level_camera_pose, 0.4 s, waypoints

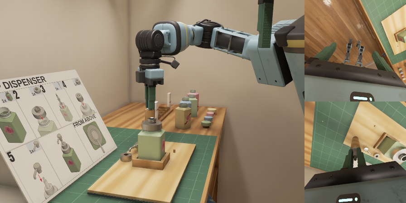R -6 197 973, 1 100 1, 40 0 -92, 12. L 221 -7 476, 0 100 0, -42 0 91, 110. Base. Camera 349, 0 19 98, 100 0 0
R499549493501600501540500408012 L555498369500600500458500591110 B500500500

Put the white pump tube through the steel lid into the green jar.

R499545493501600501540500408010
